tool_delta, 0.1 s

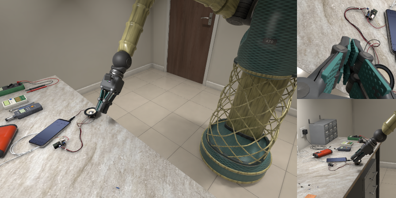R -203 399 558, -35 69 -63, -87 -1 48, 2. Camera 481, 0 53 85, 100 1 0

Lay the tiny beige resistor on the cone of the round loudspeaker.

R495538499500500500498
